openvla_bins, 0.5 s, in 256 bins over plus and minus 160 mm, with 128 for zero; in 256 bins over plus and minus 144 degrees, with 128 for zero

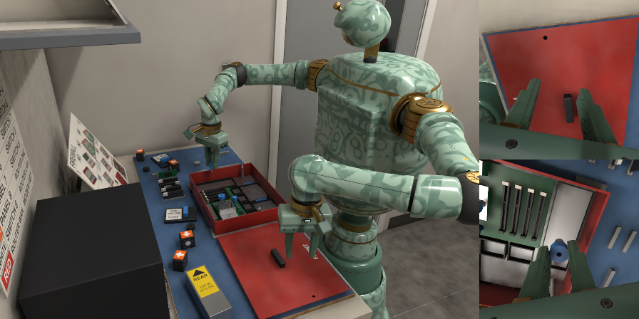R -95 13 1239, -1 88 47, -76 -31 57, 21. L 142 214 835, 0 89 46, -100 1 -3, 44. Base. Camera 703, 1 -89 -46

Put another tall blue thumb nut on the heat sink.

158 163 46 128 101 114 1 128 128 128 128 128 128 101 128 128 128
